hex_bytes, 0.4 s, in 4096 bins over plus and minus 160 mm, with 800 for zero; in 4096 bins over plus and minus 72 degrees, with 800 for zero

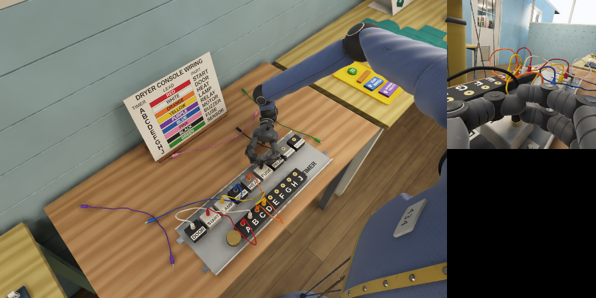R 130 961 650, -21 8 -98, -98 -7 20, 0, tips 0 -6 155, 15 3 156, -15 8 160. Base. Camera 1031, -1 80 60, 100 2 0

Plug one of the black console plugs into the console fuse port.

7A87FB80E800800800FF38008128088007E67FF800800800800800800
